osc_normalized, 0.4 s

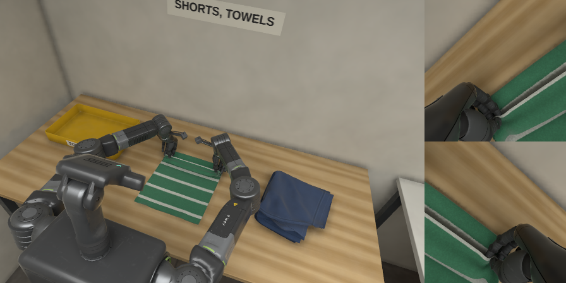R 651 -107 29, -33 -1 -95, 95 1 -33, 0, tips 15 49 121, 26 57 125, 4 59 126, -13 52 122, -27 53 109. L 649 131 29, -33 0 -94, -94 0 33, 0, tips 15 -47 121, 20 -60 126, 4 -57 125, -12 -51 122, -28 -54 109. Base. Camera -166 -300 1010, 70 19 -69, 33 -94 8

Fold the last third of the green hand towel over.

[-0.058, 0.002, 0.003, 0.000, 0.000, 0.000, 1.00, 0.000, 0.000, 0.000, 0.000, 0.000, 0.000, 0.000, 0.000, 0.000, 0.000, 0.000, 0.000, 0.000, 0.000, 0.000, -0.054, 0.005, 0.000, 0.000, 0.000, 0.000, 1.00, 0.000, 0.000, 0.000, 0.000, 0.000, 0.000, 0.000, 0.000, 0.000, 0.000, 0.000, 0.000, 0.000, 0.000, 0.000, 0.000, 0.000, 0.000]
